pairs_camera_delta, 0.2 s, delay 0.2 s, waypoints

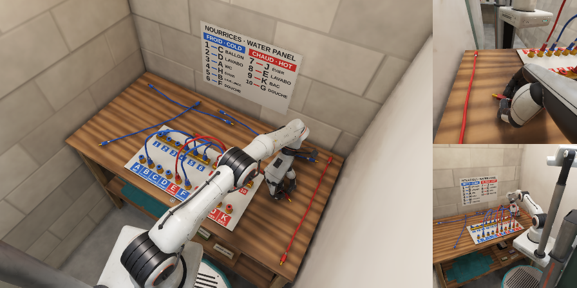R 301 226 1224, 31 82 48, -86 46 -23, 1, tips 24 49 155, 26 80 157, 9 62 102, -14 58 91, -30 56 82. Base. Camera 1124, 0 -59 -80

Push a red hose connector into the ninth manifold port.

position x=+0 y=-2 z=-4 rotation rx=-0.4 ry=+0.4 rz=-0.3 grip=-1 thumb thumb_x=+2 thumb_y=+18 thumb_z=-9 index index_x=+3 index_y=-16 index_z=-8 middle middle_x=+0 middle_y=+0 middle_z=-7 ring ring_x=+0 ring_y=+1 ring_z=-6 little little_x=+1 little_y=+2 little_z=-5 | base forward=+0 left=-1 turn_left=+0.0
